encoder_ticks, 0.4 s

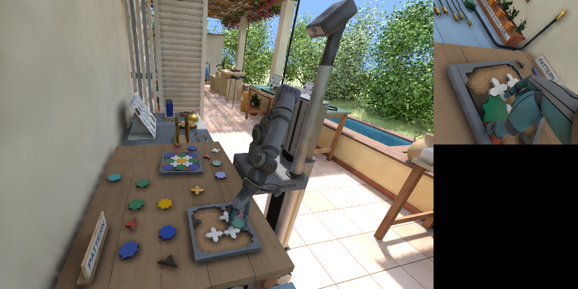R joints -94 26 -35 112 -30 21 70, 322 387 36, 0 0 -100, 93 37 0, 36, tips 13 6 104, 13 73 105, 5 36 61. Torso joints 526. Base. Camera 548 849 561, -24 -87 -43, -97 24 7
980,2343,1653,3327,1704,2282,2841,36,13,6,104,13,73,105,5,36,61,526,0,0,2048

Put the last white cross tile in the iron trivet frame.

988,2281,1664,3312,1710,2346,2798,36,13,6,104,13,73,105,5,36,62,526,0,0,2048
